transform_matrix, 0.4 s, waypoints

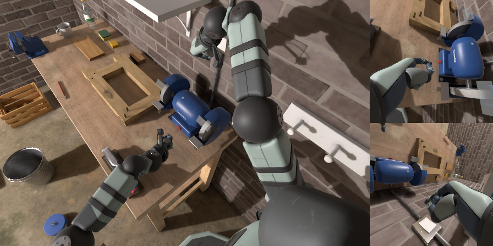R 559 -355 436, -1 -65 -76, 87 37 -33, 0, tips 18 37 68, 14 40 105, 5 37 62, -8 34 56. L 502 -167 167, -11 -93 -34, -76 -15 63, 0, tips 27 -65 80, 24 -92 102, 4 -34 54, -8 -32 49. Camera 181 88 856, 43 -39 -81, -65 -76 2
right matrix: -0.500 0.866 -0.013 0.559 0.664 0.374 -0.647 -0.355 -0.555 -0.332 -0.762 0.436; gripper: 0.000; thumb: 0.018 0.037 0.068; index: 0.014 0.040 0.105; middle: 0.005 0.037 0.062; ring: -0.008 0.034 0.056
left matrix: 0.642 -0.759 -0.109 0.502 -0.330 -0.145 -0.933 -0.167 0.692 0.635 -0.344 0.167; gripper: 0.000; thumb: 0.027 -0.065 0.080; index: 0.024 -0.092 0.102; middle: 0.004 -0.034 0.054; ring: -0.008 -0.032 0.049

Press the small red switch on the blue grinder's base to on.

right matrix: -0.501 0.866 -0.012 0.559 0.663 0.375 -0.648 -0.354 -0.556 -0.332 -0.762 0.436; ring: -0.009 0.034 0.056
left matrix: 0.643 -0.757 -0.115 0.468 -0.334 -0.142 -0.932 -0.120 0.689 0.638 -0.344 0.223; middle: 0.004 -0.034 0.053
